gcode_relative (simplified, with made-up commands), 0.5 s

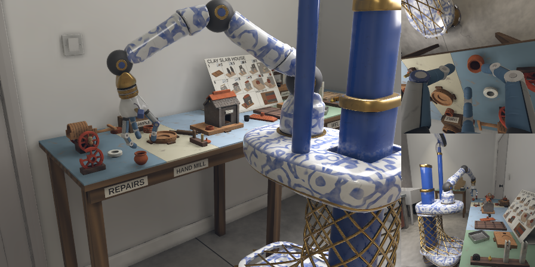R 332 448 87, 3 -22 -98, 66 73 -14, 58, tips 0 -37 146, 32 18 146, -32 18 146. Base. Camera -683 956 442, 77 -56 -29, -60 -80 -3

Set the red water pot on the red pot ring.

G91 G1 X-3.6 Y7.0 Z-0.2 A-0.2 B0.0 C0.0 S57.7
